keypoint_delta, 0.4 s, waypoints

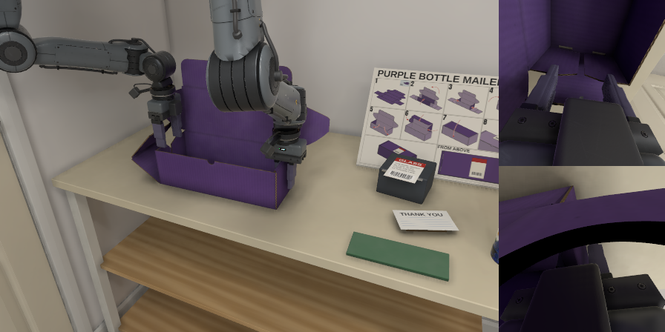R 79 523 878, 0 100 0, 91 0 -41, 21. L -247 450 1025, 0 100 1, -42 0 -91, 68. Base. Camera 567, -2 47 88, 100 3 0

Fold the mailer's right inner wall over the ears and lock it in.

R499500499507500496497500501 L499508498497499494500501502 B500500500
